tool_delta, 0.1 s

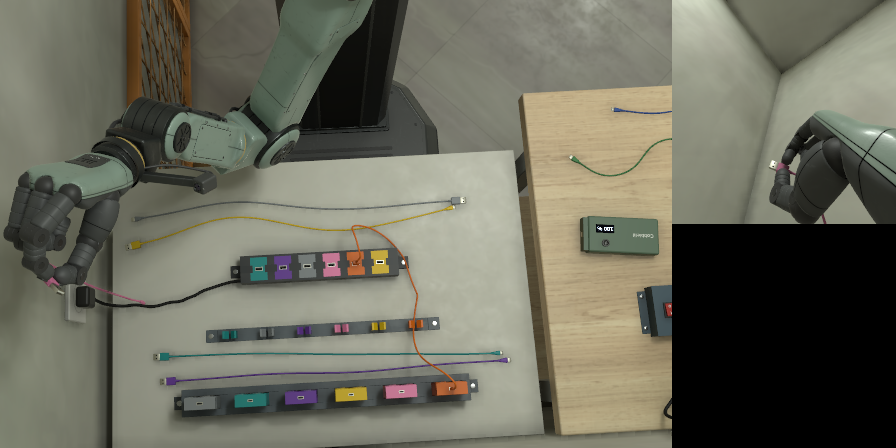R -299 764 91, -29 -4 -96, -21 -97 10, 2, tips 24 42 129, 25 70 131, 8 54 76, -13 51 68. Base. Camera 2269, 0 98 20, 100 0 0

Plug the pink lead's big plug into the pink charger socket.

R510521488501509492498t500505498i501496498m500500500r500500500 B500500500
